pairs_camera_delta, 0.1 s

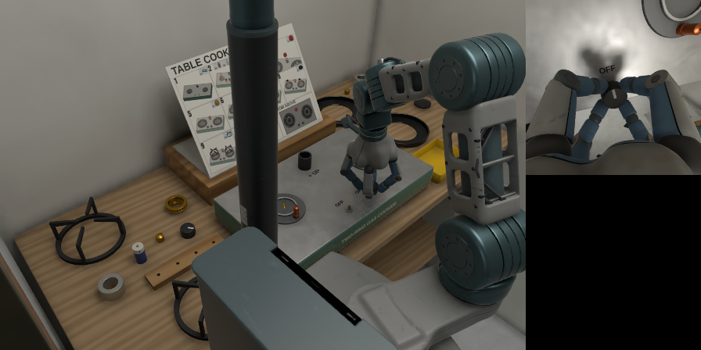R 259 25 1087, 13 72 68, 95 11 -30, 29, tips 0 -24 155, 25 0 156, 0 24 156, -23 0 156. Base. Camera 832, -2 -77 -64

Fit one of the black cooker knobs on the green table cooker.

position x=+0 y=+2 z=+2 grip=-15 thumb thumb_x=+0 thumb_y=+34 thumb_z=-22 index index_x=-50 index_y=+0 index_z=-42 middle middle_x=+0 middle_y=-49 middle_z=-42 ring ring_x=+50 ring_y=+0 ring_z=-43 | base forward=+0 left=+0 turn_left=+0.0
